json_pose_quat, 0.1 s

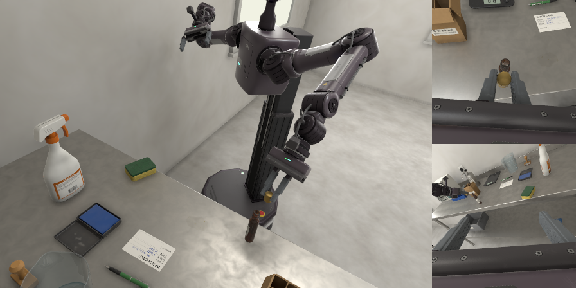R 367 -13 333, 32 90 -31, 82 -43 -39, 110. L 282 719 164, 56 37 -74, 55 -84 0, 21. Camera 600 1170 699, -25 -77 -59, -97 24 10
{"right": {"position": [0.367, -0.013, 0.333], "rotation": [0.432, -0.745, -0.318, -0.396], "gripper": 0.110}, "left": {"position": [0.282, 0.719, 0.164], "rotation": [0.105, -0.895, -0.267, -0.342], "gripper": 0.021}}

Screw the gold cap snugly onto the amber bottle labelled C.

{"right": {"rotation": [0.432, -0.745, -0.318, -0.397]}, "left": {"position": [0.284, 0.715, 0.165], "rotation": [0.106, -0.890, -0.280, -0.343], "gripper": 0.000}}
